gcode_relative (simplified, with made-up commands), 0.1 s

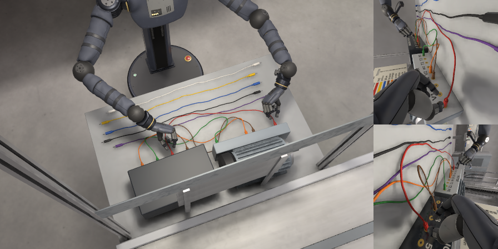R 727 -165 80, 77 -2 -64, -2 100 -5, 7, tips 15 31 125, 15 63 126, 6 43 73, -10 41 65, -21 39 59. L 746 330 79, 77 0 -64, 4 100 5, 7, tips 16 -31 124, 15 -62 125, 7 -44 73, -10 -41 65, -22 -39 59. Base. Camera 1278 -254 1688, -36 11 -93, 33 94 -2

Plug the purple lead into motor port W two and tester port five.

T1 G91 G1 X-3.7 Y-7.0 Z3.0 A0.2 B-0.2 C-2.6 S7.6
T1 M100 (little) 0.0 -0.1 1.2
T2 G91 G1 X-4.4 Y2.0 Z3.2 A0.0 B-0.2 C2.7 S8.5
T2 M100 (index) 0.0 -1.0 0.0
T2 M100 (ring) 0.0 1.1 1.2
